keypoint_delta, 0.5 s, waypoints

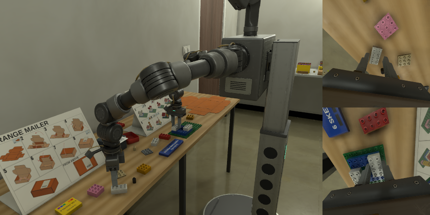R 76 587 1371, -1 100 0, -84 -1 55, 30. L -201 573 816, 0 100 0, -16 0 99, 39. Base. Camera 633, -1 32 95, 100 3 0

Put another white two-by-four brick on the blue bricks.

R500501500476500517527501484 L498501501501500499501500499 B500500500
